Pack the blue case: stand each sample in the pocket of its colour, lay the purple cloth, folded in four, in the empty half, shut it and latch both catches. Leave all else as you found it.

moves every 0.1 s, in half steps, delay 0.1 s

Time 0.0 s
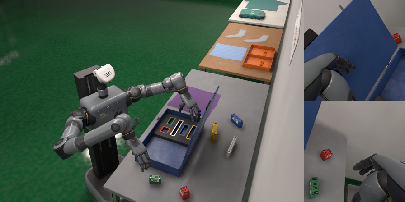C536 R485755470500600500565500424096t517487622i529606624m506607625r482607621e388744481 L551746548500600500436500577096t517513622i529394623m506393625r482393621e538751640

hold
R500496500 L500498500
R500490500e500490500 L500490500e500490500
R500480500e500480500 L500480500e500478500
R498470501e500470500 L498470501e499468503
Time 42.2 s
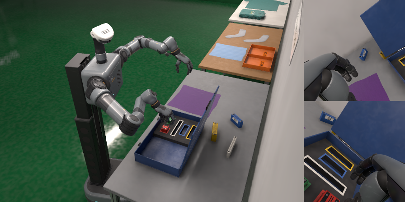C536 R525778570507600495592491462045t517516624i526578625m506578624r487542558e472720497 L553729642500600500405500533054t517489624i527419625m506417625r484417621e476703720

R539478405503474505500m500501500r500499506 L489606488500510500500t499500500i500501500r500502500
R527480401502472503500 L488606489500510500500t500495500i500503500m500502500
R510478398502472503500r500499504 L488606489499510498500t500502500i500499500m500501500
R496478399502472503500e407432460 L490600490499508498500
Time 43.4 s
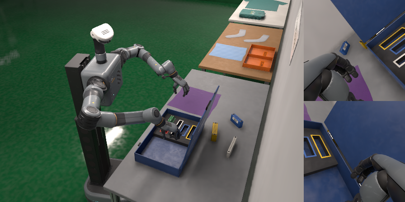C536 R526768522501600500600499506050t517513624i527580625m506580624r487540566e429689475 L549768638500600500410500544050t517486624i527420625m506420625r484420621e470720720

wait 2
B500500499
B500500495
B501500489
B502500481
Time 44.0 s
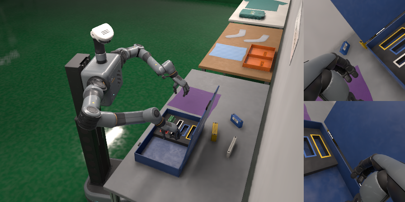C536 R526768522500600500600500506050t517513624i527580625m506580624r487540566e429689475 L549768637500600500410500544050t517486624i527420625m506420625r484420621e471720720

B502500475
R500500497 L500500497 B502500469
B502500464
R499498498 L499500498 B503500459
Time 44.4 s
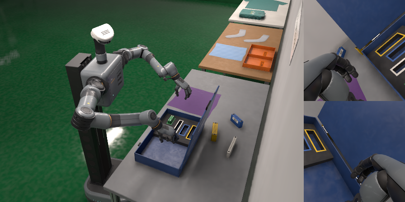C536 R521768514500600500600500499050t517513624i527580625m506580624r487540566e421689474 L552768627500600500414500550050t517486624i527420625m506420625r484420621e479720715

B503500455
R499500499 B504500449
B504500444
B504500440
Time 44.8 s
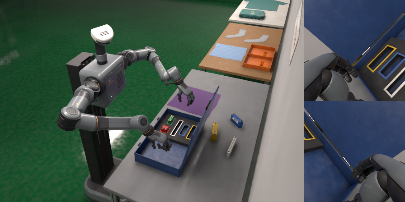C536 R509768500500600500599499485050t517513624i527580625m506580624r487540566e404689474 L555769608500600500421500562050t517486624i527420625m506420625r484420621e495721704

B504500436
L498498499 B505500432
B506500428
B506500425
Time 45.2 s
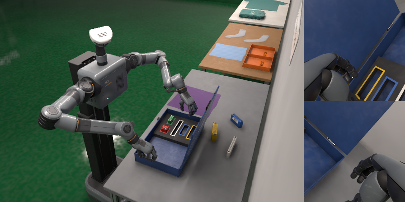C536 R491768485500600500595500469050t517513624i527580625m506580624r487540566e381689477 L555768584500600500432500574050t517486624i527420625m506420625r484420621e514721686

B505500422
R498500499 L498500499500502500500 B505499419
B506499417
B507499416
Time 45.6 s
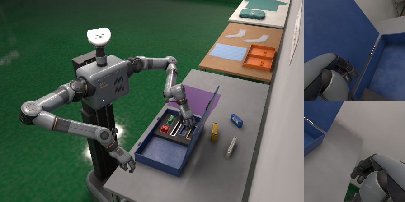C536 R460768467500600500584500446050t517513624i527580625m506580624r487540566e354689487 L547769546500600500454500589050t517486624i527420625m506420625r484420621e533721659

B506499415
R500500500 B506499414
B506499414
B506499414
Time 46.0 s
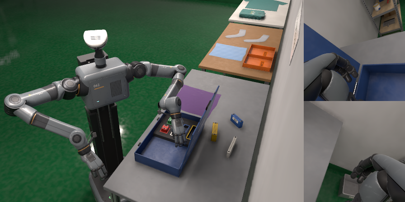C536 R426768458500600500567500426050t517513624i527580625m506580624r487540566e329689504 L531769513500600500479500598050t517486624i527420625m506420625r484420621e545721625

B506499414
B506499415
B506499416
B506499419
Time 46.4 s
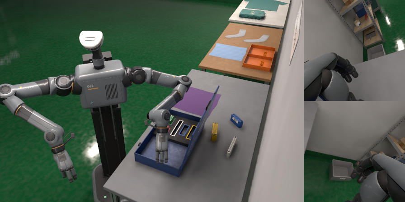C536 R390768459500600500546500411050t517513624i527580625m506580624r487540566e308689528 L505768484500600500504500600050t517486624i527420625m506420625r484420621e548721590

B506499422
B505499425
B505499428
B505499430
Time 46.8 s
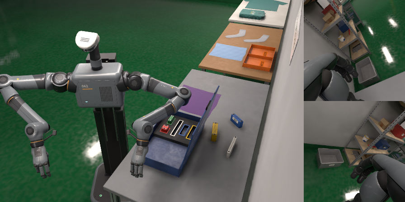C536 R362768465500600500527500404050t517513624i527580625m506580624r487540566e295689554 L480768467500600500525500597050t517486624i527420625m506420625r484420621e543721557

B505499434
B504499438
B504499444
R503500500 B503499448
